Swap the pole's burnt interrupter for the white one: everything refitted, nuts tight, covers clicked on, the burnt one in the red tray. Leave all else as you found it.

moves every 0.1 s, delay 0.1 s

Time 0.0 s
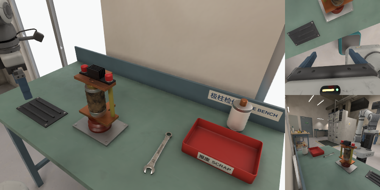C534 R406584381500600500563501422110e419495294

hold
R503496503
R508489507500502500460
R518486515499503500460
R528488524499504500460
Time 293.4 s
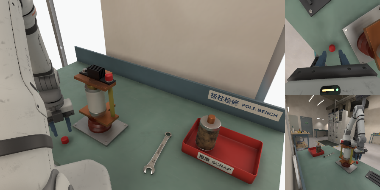C534 R424637387500600500588500547040e440496344

hold
hold
hold
R500510499
R500519499
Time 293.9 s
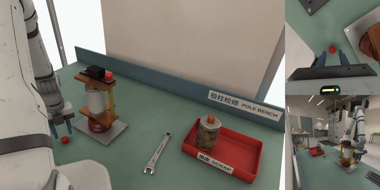C534 R424639387500600500588500547040e440498346

R500522499
R500516500
R500509499
hold
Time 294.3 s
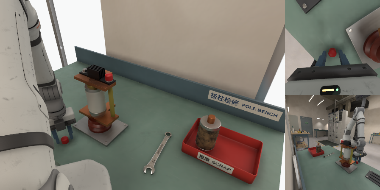C534 R424646387500600500588500547040e438504350

hold
R500500500500500500460
hold
hold
hold
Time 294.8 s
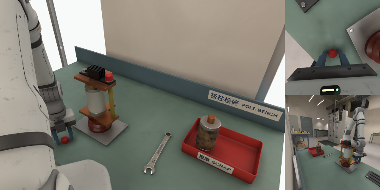C534 R424647387500600500588500547037e438504350

hold
hold
hold
hold
R501488501
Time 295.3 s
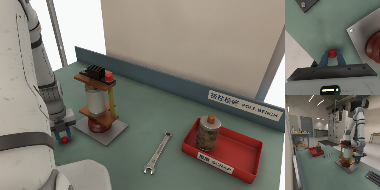C534 R424647387500600500588500547026e438504350

R501475502
R503459505
R505451508
R506445510
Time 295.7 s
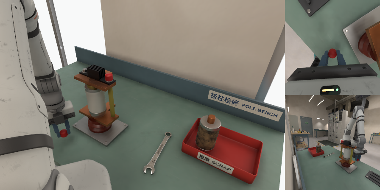C534 R424636388500600500588500547026e440498346

R506444509
R505443510
R506444511
R508445513
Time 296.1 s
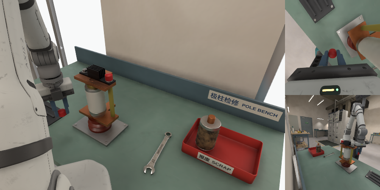C534 R427613392500600500588500547026e446486335

R511447517
R515450524
R519455529
R524462535
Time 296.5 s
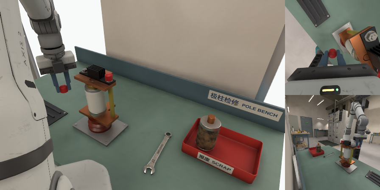C534 R431592399500600500588500547026e451480327

R526468538
R527476540
R525484537
R518497526
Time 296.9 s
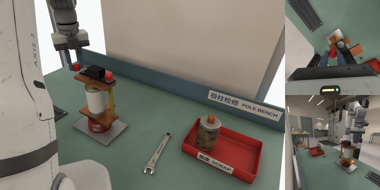C534 R441579415500600499588501547026e456482331

R510507515
R504508505
hold
hold
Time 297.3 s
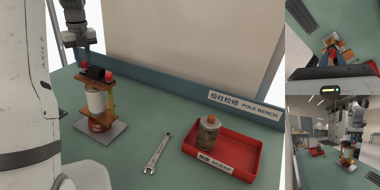C534 R445581421500600500588500547026e458485336

hold
hold
hold
R499504501
R499508501
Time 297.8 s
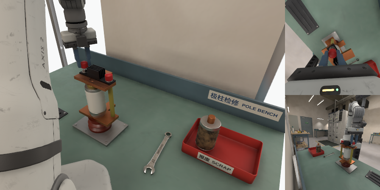C534 R445581420500600500588500547026e458485336

R499510501
R500508500
R500509499
R500513499
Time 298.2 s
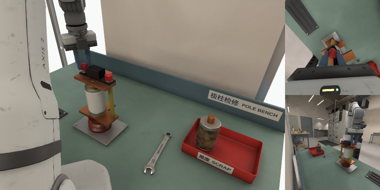C534 R445583421500600500588500547026e457486337

R501514499
R500511500
R500512500
hold
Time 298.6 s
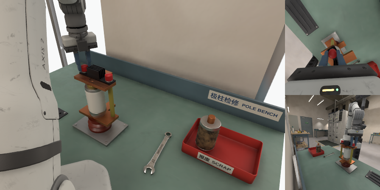C534 R445585421500600501588500547026e457486338

hold
R500504500
R500498500
R500497500
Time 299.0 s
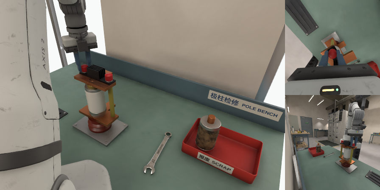C534 R445585421500600500588500547026e457487338

hold
hold
R500497500500501500514
hold
hold
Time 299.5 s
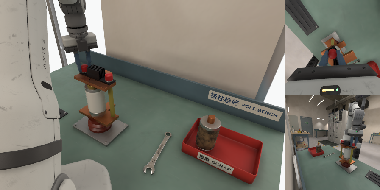C534 R445585421500600500588500547026e457487338

hold
hold
hold
hold
hold
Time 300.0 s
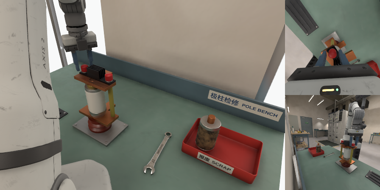C534 R445584421500600500589500546040e457486338

hold
R500491500
R500482499500500500540
R501476492
R502477482
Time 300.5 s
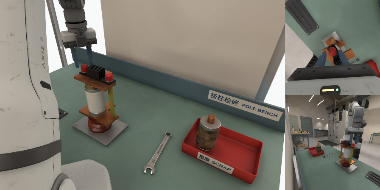C534 R445580420500600500589500546045e457485336

R504479468
R505481458
R506482454
R505483456
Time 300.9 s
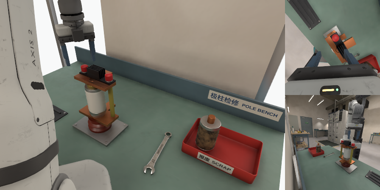C534 R447572407500600500589500546080e459478325

R504487465
R503491474
R502496486
hold
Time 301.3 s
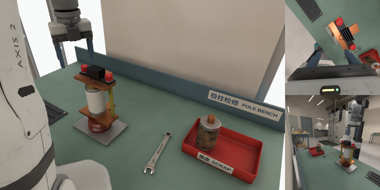C534 R449567394500600500589500546080e461471311

hold
hold
hold
hold
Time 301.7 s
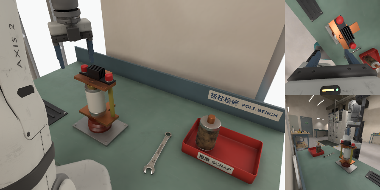C534 R449567393500600500589500546080e461471310

hold
hold
hold
hold
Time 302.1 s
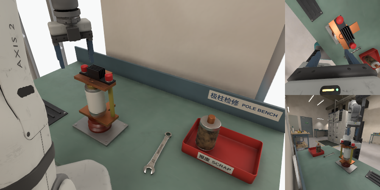C534 R449567393500600500589500546080e461471310

hold
hold
hold
hold
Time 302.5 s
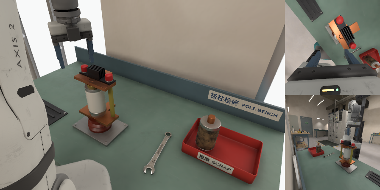C534 R449567393500600500589500546080e461471310

done
